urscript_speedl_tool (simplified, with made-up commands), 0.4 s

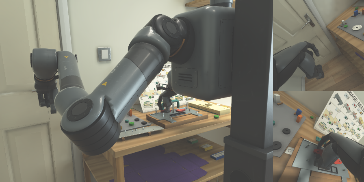R 133 314 1070, -3 100 0, -25 -1 97, 8, tips 18 28 108, 25 61 109, 6 45 64, -14 42 57. L -320 204 757, 1 100 1, 48 1 -88, 19, tips 17 -22 107, 26 -71 109, 6 -44 75, -13 -41 67. Base. Camera 356, -1 18 98, 100 4 0

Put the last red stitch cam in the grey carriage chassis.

right: speedl(in_tool([-0.001, 0.000, 0.021, -0.01, 0.00, 0.01]), a=5)
right: rq_move(255)
right: set_thumb([0.000, 0.000, 0.000])
right: set_index([0.000, 0.000, 0.000])
right: set_middle([0.000, 0.000, 0.000])
right: set_ring([0.000, 0.000, 0.000])
left: speedl(in_tool([0.000, 0.000, 0.000, 0.00, 0.00, 0.00]), a=5)
left: rq_move(205)
left: set_thumb([0.000, 0.000, 0.000])
left: set_index([0.000, 0.000, 0.000])
left: set_middle([0.000, 0.000, 0.000])
left: set_ring([0.000, 0.000, 0.000])
set_base([0.000, 0.000, 0.000])
